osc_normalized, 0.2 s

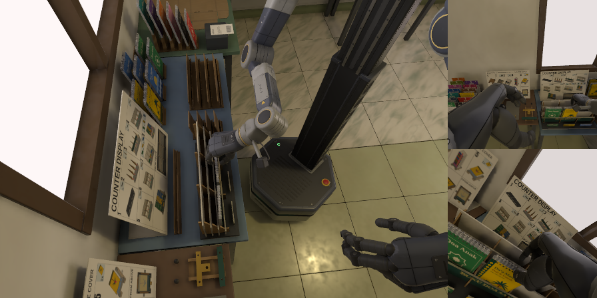R 525 -80 979, 16 -13 -98, 75 -63 20, 10, tips 15 29 124, 15 64 126, 7 44 69, -10 40 62, -21 39 56. L 531 308 1286, -13 -55 -83, -93 34 -9, 57, tips 15 -11 124, 24 -82 125, 6 -83 125, -10 -40 66, -22 -39 60. Base. Camera 768 221 1750, -33 -36 -87, -72 69 -1

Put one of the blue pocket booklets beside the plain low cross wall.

[-0.011, -0.126, 0.209, -0.015, -0.013, 0.001, 0.80, 0.000, 0.000, 0.000, 0.000, 0.000, 0.000, 0.000, -0.007, 0.014, 0.000, -0.001, 0.014, -0.002, 0.005, 0.014, 0.000, 0.000, 0.000, 0.000, 0.000, 0.000, -0.18, 0.000, 0.000, 0.000, 0.000, 0.000, 0.000, 0.000, 0.000, 0.000, 0.000, 0.000, 0.000, 0.000, 0.000, 0.000, 0.000, 0.000, 0.000]
